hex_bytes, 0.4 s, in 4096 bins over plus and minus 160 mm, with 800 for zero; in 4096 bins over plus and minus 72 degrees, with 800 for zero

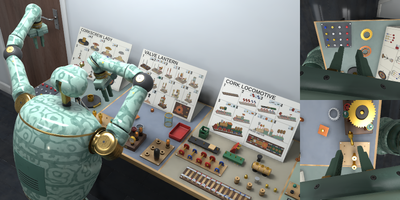R -188 1092 1457, 24 97 -9, -36 0 -93, 34. L -622 1015 1844, -1 100 -1, 75 1 66, 28. Base. Camera 1299, 1 60 80, 100 -2 0

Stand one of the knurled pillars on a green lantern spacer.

7387F0A9E7ED7FE831B0D800800800800800800BF4800800800
